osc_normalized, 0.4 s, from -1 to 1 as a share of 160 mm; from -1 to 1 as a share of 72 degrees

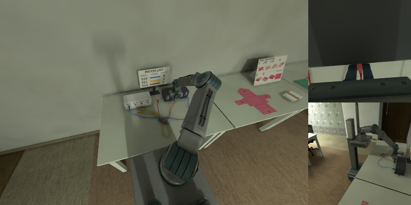R 618 -261 47, 9 0 -100, -4 -100 -1, 12. Base. Camera -3 128 812, 63 -19 -76, -29 -96 0

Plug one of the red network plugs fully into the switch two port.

[0.049, 0.005, 0.002, 0.000, 0.000, 0.000, 0.99, -0.003, 0.000, -0.001]
